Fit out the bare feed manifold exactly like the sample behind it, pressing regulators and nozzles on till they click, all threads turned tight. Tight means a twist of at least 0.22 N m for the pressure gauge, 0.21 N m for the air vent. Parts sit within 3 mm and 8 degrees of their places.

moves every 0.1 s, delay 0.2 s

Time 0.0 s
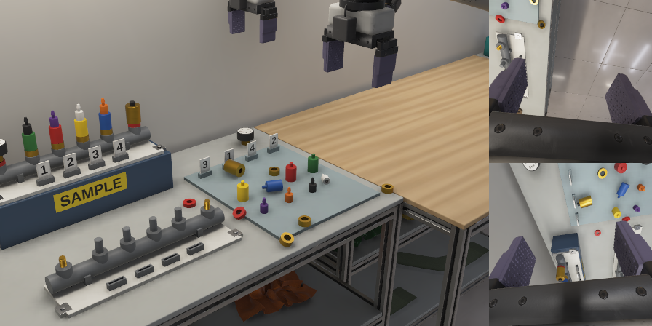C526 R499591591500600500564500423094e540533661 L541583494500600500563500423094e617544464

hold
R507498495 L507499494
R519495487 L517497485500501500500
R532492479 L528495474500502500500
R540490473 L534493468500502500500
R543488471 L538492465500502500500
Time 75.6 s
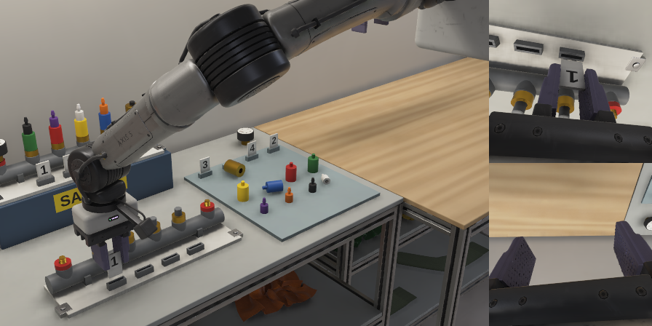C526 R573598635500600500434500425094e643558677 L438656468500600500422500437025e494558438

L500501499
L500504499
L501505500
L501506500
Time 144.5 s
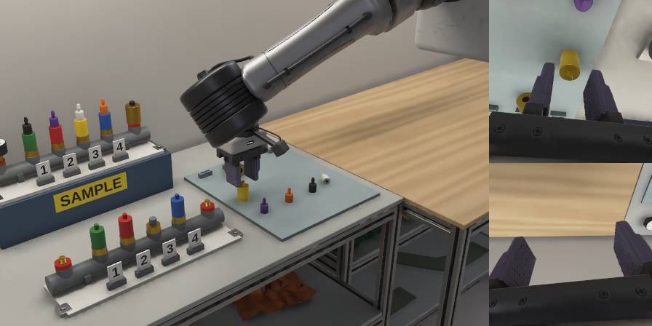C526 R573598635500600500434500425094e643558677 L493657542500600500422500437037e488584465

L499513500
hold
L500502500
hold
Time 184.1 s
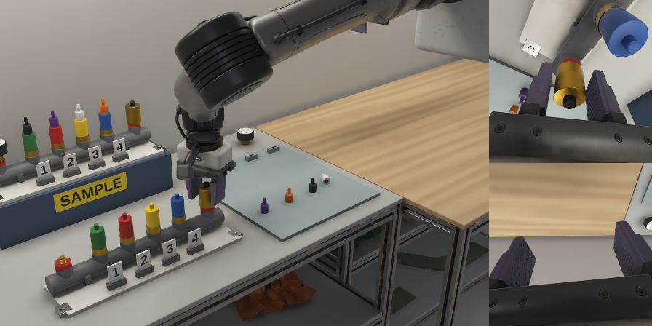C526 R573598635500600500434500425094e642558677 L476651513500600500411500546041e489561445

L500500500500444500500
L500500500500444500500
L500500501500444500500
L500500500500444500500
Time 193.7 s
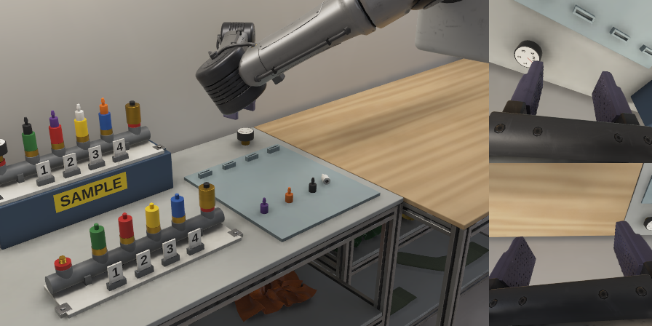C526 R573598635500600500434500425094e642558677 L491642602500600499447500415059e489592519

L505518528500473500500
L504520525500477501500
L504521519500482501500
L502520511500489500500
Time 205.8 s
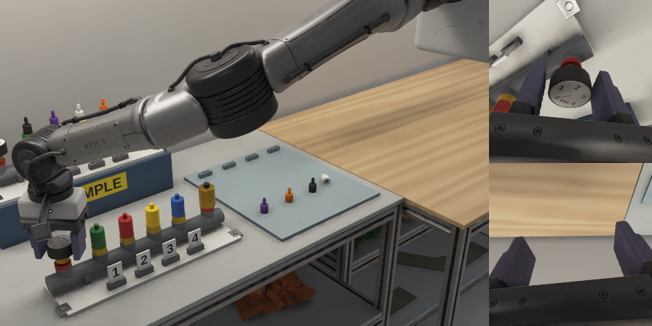C526 R573598635500600500434500425094e642558677 L418650466500600500400500496053e492572447

L500500500500443500500
L500500500500444500500
L500500500500444500500
L500500500500443500500
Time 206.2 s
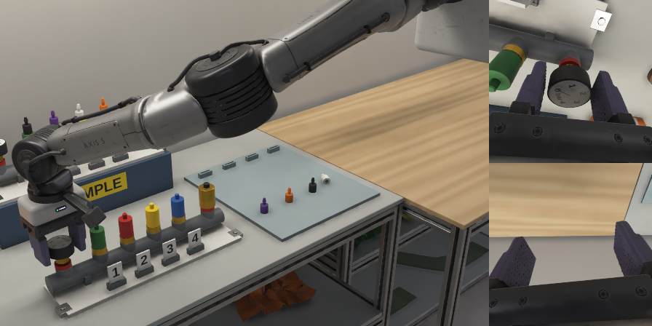C526 R573598635500600500434500425094e642558677 L418650466500600500435500424053e491572447

L500501500500443500500
L500500500501444500500
L500500500501444500500e499499500
L500500500500444500500
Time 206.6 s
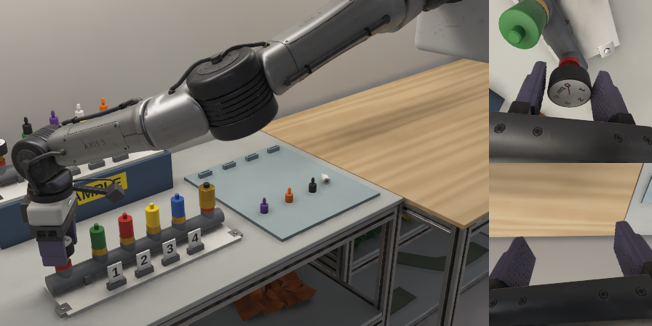C526 R573598635500600500434500425094e642558677 L418650466500600499511499401053e492573448

L500500500500443500500
L500500501500443500500
L501500500500444500500
L500500500500444500500
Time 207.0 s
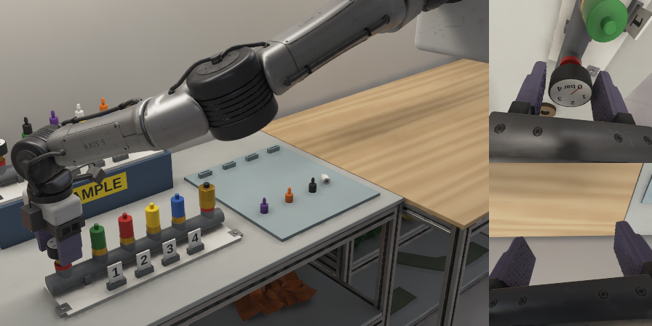C526 R573598635500600500434500425094e642558677 L418650466500600500580500440053e492573448

L500500500500444500500
L500500500500446500500
L500500500500453500500e499498500
L500500500500464500500
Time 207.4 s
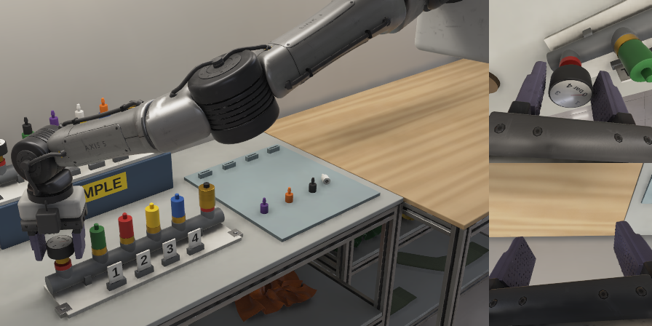C526 R573598635500600500434500425094e642558677 L418650466500600500598500517053e492574448

L499499500500481500500
L500500500500494500500
hold
hold
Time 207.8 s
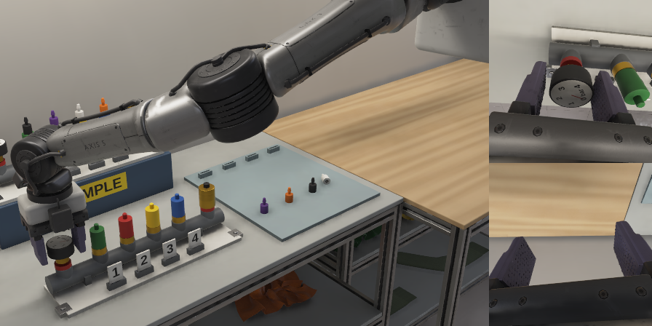C526 R573598635500600500434500425094e642558677 L418650466500600500583500556053e492574448

L500499500500500500460
L500499500500500500460
L500500500500500500460
hold
L500500500500500500460
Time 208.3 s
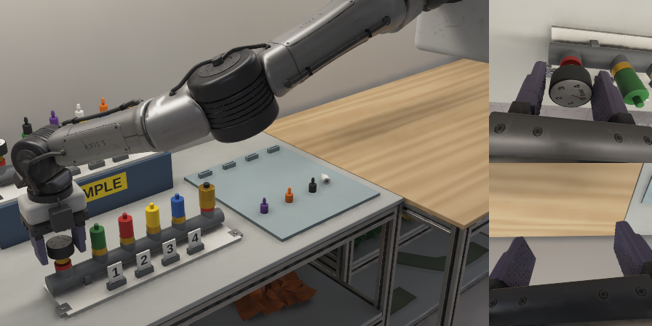C526 R573598635500600500434500425094e642558677 L418650466500600500582500557053e492574448

L499500500500500500490
L499500500500501500490
L499500500500501500490
L500500500500507500500
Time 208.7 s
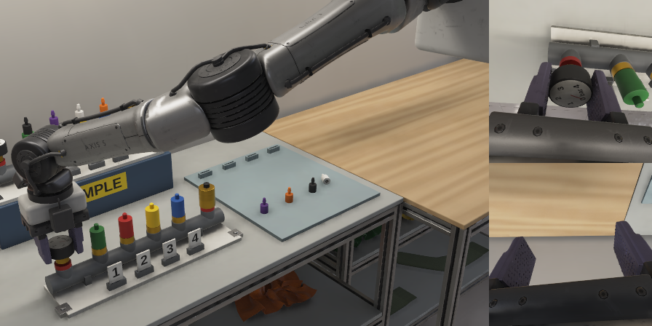C526 R573598635500600500434500425094e642558677 L418650466500600500582500557043e492574448

L500500500500525500500
L500500500500542500500
L500500500500552500500
L500500500500555500500
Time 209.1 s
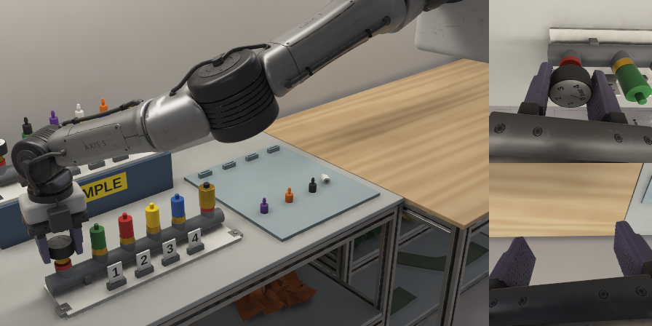C526 R573598635500600500434500425094e642558677 L418650466500600500590500543043e492574448

L500500500500556500500
L500500500500556500500
L500500500500557500500
L500500500500557500500
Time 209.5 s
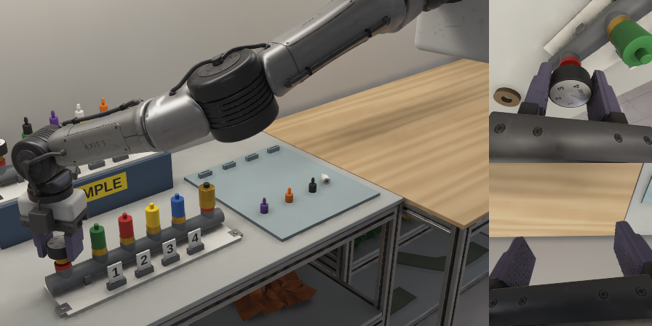C526 R573598635500600500434500425094e642558677 L418650466500600500595500467043e492574448

L500500500500556500500
L500500500500556500500
L500500500500557500500e498496500
L500500500500557500500
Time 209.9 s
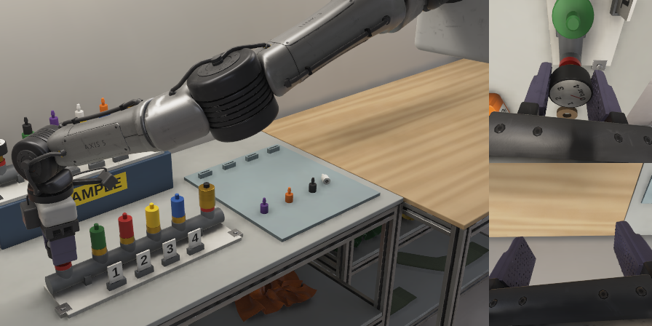C526 R573598635500600500434500425094e642558677 L418650466500600500541500409043e492573448

L500500499500557500500
L500500499500556500500
L500500499500556500500
L500500499500557500500
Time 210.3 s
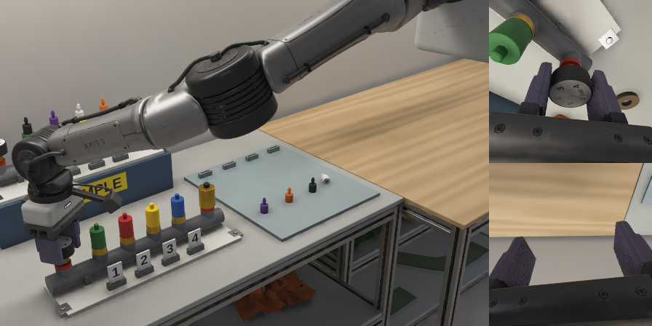C526 R573598635500600500434500425094e642558677 L418650466500600500461500408043e491572448

L500500499500557500500
L500500499500557500500
L500500499500556500500
L500500499500556500500
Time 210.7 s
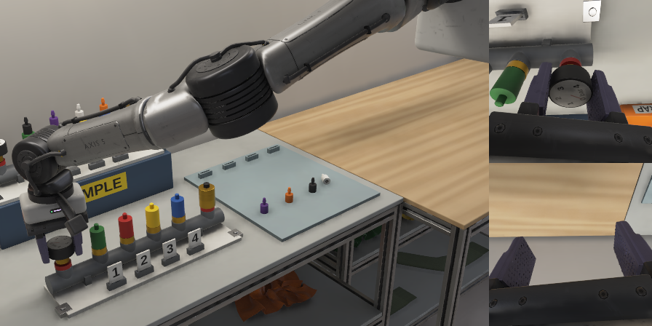C526 R573598635500600500434500425094e643558677 L418650466500600500406500466043e492572448

L500500499500557500500
L500500499500557500500e498496500
L500500499500556500500
L499500499500553500500
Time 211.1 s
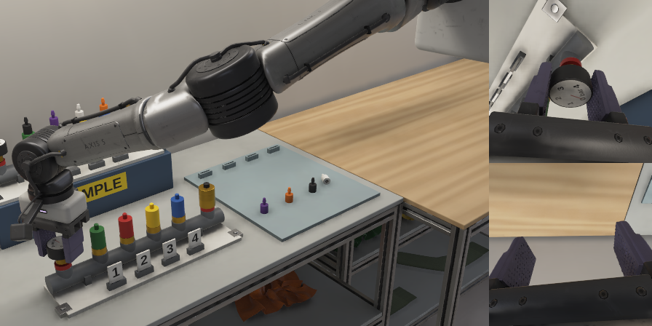C526 R573598635500600500434500425094e642558677 L418650466500600500411500546043e492572448

L499500499500547500500
L499500499500536500500
L499500499500520500500
hold
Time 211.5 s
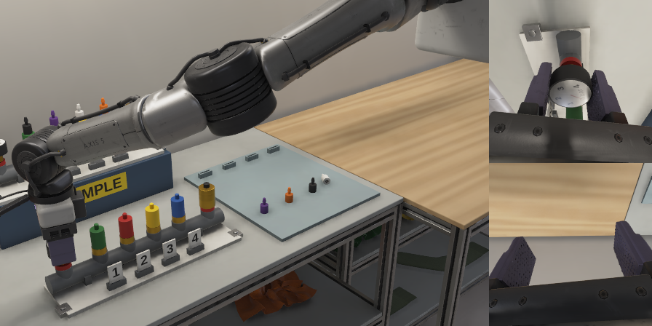C526 R573598635500600500434500425094e642558677 L418650466500600500467500594043e491571448

hold
L499500500500500500500
hold
hold
hold
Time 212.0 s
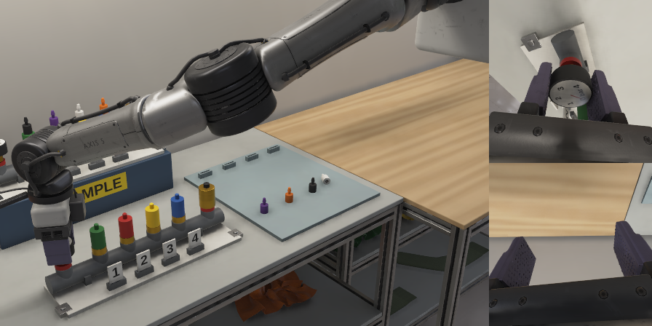C526 R573598635500600500434500425094e642558677 L418650466500600501484499599043e491572448

L499500499500499500511
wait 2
L500500500
hold
L500500501500488500500
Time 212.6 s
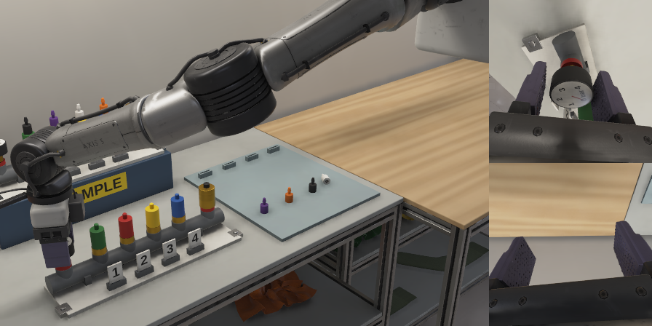C526 R573598635500600500434500425094e642558677 L418650466500600501484500599054e491572448

L500500500500469500500
L500500500500454500500
L500500500500447500500
L500500500500445500500
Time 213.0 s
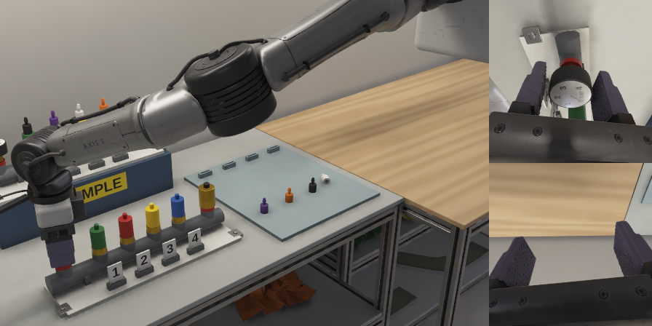C526 R573598635500600500434500425094e642558677 L418650466500600501456500590054e491572448

L500500500500445500500
L500500500500445500500
L500500500500444500500
L500500500500444500500
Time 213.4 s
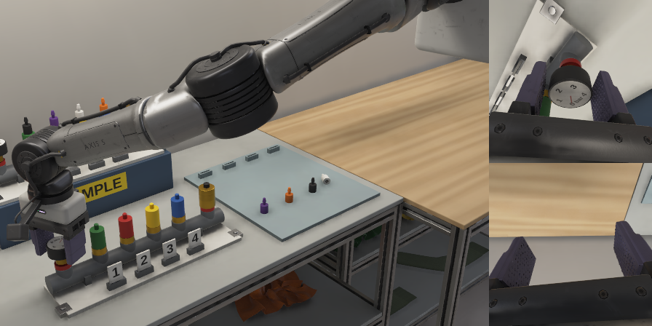C526 R573598635500600500434500425094e642558677 L418650466499600500405499532054e492572448

L500500500500444499500e500498501
L500500500500444499500
L500500500500444500500
L500500501500444500500
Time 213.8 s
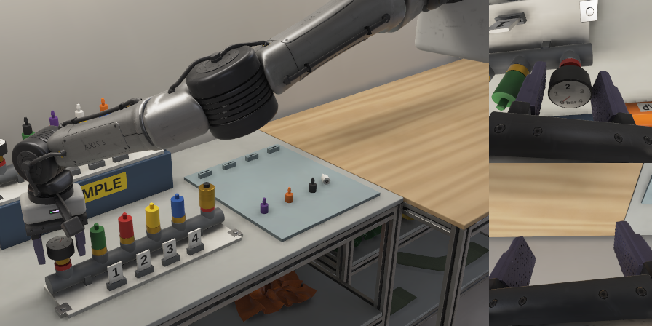C526 R573598635500600500434500425094e642558677 L418650466500600500412500453054e492573448

L500500500500444500500
L500500500500444500500
L500500500500444500500
L500501500500445500500
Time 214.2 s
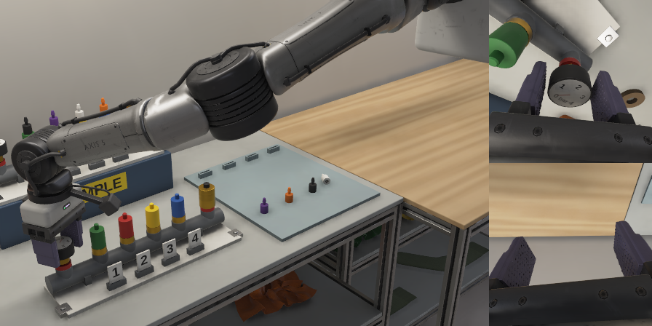C526 R573598635500600500434500425094e642558677 L418650466500600500474500403054e492573448

L500500500500445500500
L500500500500444500500e499498500
L500500500500444500500
L500499500500444500500
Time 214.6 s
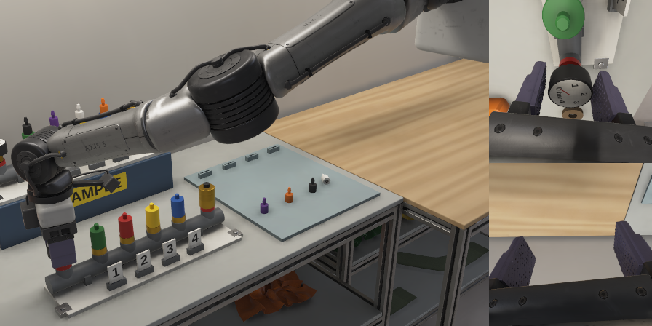C526 R573598635500600500434500425094e642558677 L418650466500600500552500414054e492574448

L501500500500444500500
L500500500500445500500
L500500500500445500500
L500500500500449500500
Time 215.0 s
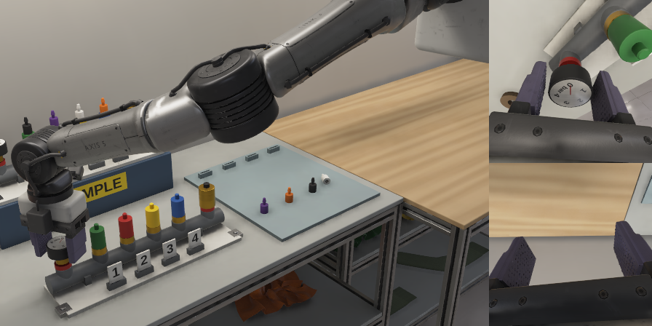C526 R573598635500600500434500425094e642558677 L418650466500600500598500478054e492574448

L500500500500455500500
L500500500500470500500
L500500500500486500500
hold
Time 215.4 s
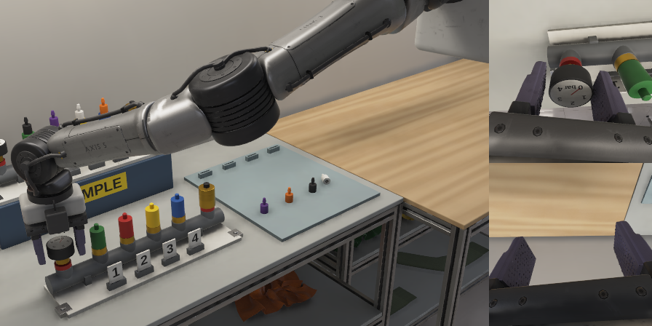C526 R573598635500600500434500425094e642558677 L418650466500600500589499546054e492575448

hold
L500500500500501500460
L500500500500500500460
L500500500500500500460
L500500500500500500460
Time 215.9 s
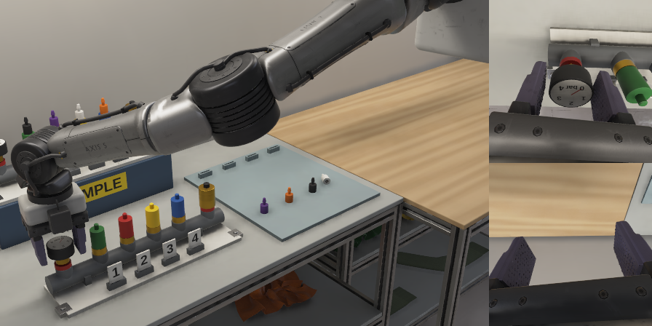C526 R573598635500600500434500425094e642558677 L418650466501600500586499551054e492575448

L499500500500500500460
L499500500500500500490
L499500500500505501490
L499500500500521501490
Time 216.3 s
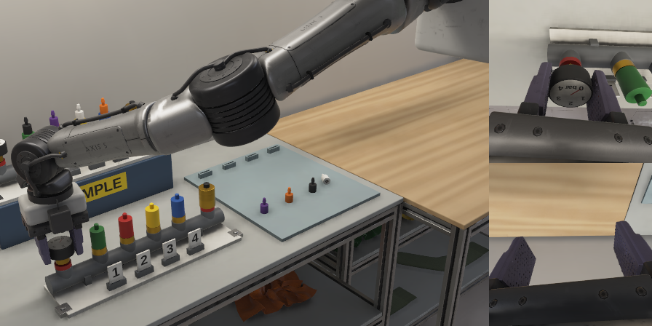C526 R573598635500600500434500425094e642558677 L418650466501600500586499552043e492575448

L499500500500539500500
L499500500500550500500e498497501
L499500500500554501500
L500500500500556501500
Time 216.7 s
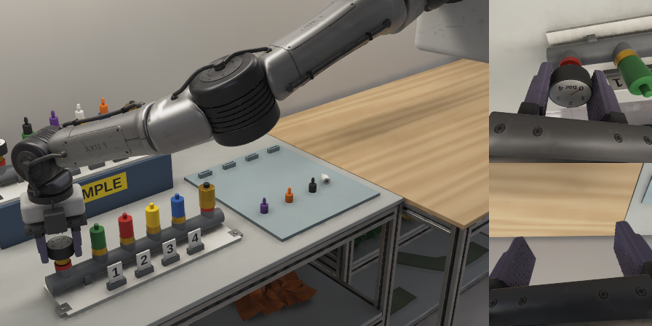C526 R573598635500600500434500425094e642558677 L418650466501600500594499534043e492575448

L500500500500556500500
L500500500500556500500
L500500500500556500500
L500500500500556500500
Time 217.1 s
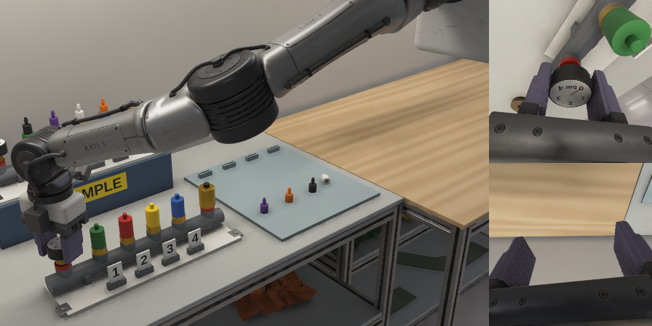C526 R573598635500600500434500425094e642558677 L418650466501600500586499448042e492574448

L500500500500556500500
L500500500500555500500
L500500500500555500500e499496499
L500500500500556500500
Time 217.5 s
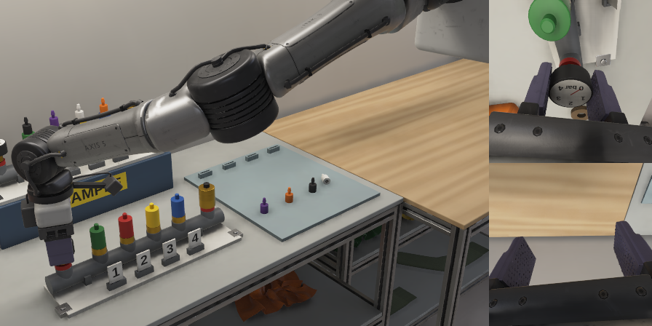C526 R573598635500600500434500425094e642558677 L418650466500600499521499402042e492574448

L500500499500556500500
L500500499500556500500
L500500499500556500500
L500500499500556500500
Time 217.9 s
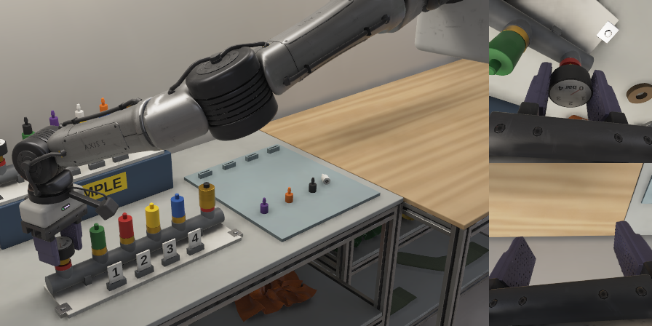C526 R573598635500600500434500425094e642558677 L418650466500600499444499417042e492573448

L500500499500556500500
L500500499500556500500
L500500499500555500500
L500500499500556500500
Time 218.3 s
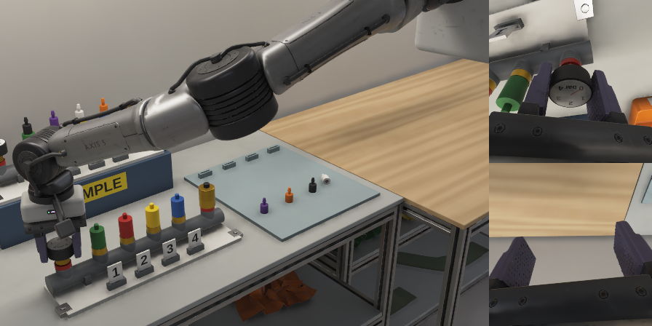C526 R573598635500600500434500425094e642558677 L418650466500600500404499473042e492573448

L500500499500556500500e499497500
L499500499500555500500
L499500499500554500500
L499500499500548500500
